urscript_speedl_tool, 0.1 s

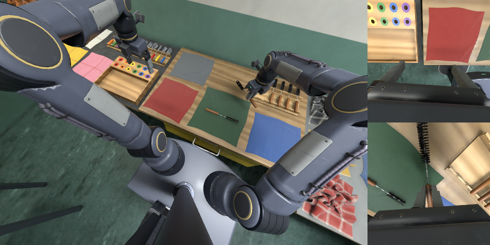R 358 564 399, 2 100 -2, 93 -1 36, 13. L -196 410 459, 0 100 0, 87 0 -50, 110. Base. Head 30 66. Camera 1464, 0 92 40, 100 0 0

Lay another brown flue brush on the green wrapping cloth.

speedl(in_tool([-0.002, -0.125, 0.005, 0.01, -0.09, -0.68]), a=5) # right
rq_move(233) # right
speedl(in_tool([0.000, 0.000, 0.000, 0.00, 0.00, 0.00]), a=5) # left
rq_move(0) # left
set_base([0.000, 0.000, 0.00])
set_head([0.00, 0.00])
